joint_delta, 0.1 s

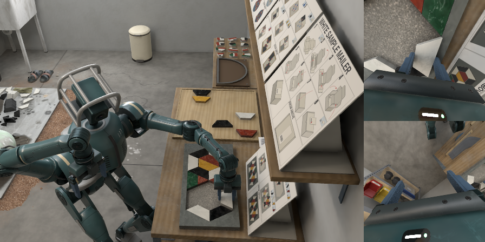R joints -6 137 44 96 -36 108 -142, 320 -266 1161, 0 0 -100, 0 100 0, 110. L joints 92 16 -80 45 83 -99 -27, 625 173 882, 1 1 -100, 83 56 1, 48. Torso joints 253. Base. Camera 1140 -765 2130, -49 62 -61, 79 61 -3

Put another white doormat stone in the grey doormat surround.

L499494500490498503496490 B500500500
